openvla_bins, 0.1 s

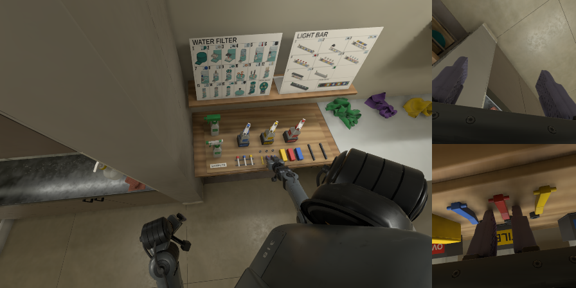R 360 93 1067, -6 -33 94, -100 8 -3, 23. L -173 348 651, 0 43 90, -64 69 -33, 94. Base. Head -50 65. Camera 1886, 0 -43 -90

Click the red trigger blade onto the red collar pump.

128 128 128 128 128 128 1 128 128 128 128 128 128 255 128 128 128 128 128
